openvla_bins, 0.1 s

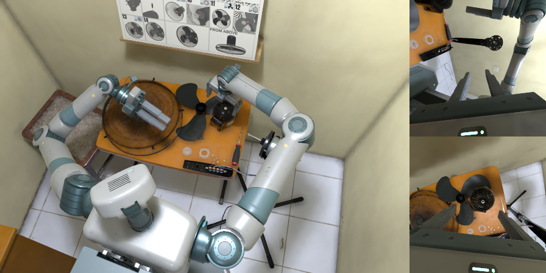R 74 -143 1612, -6 28 96, 80 59 -12, 127. L -155 -50 1431, 82 57 7, 38 -45 -81, 46. Base. Camera 2259, -3 -44 -90

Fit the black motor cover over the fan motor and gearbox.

128 128 131 128 128 128 252 128 128 128 128 128 128 92 128 128 128
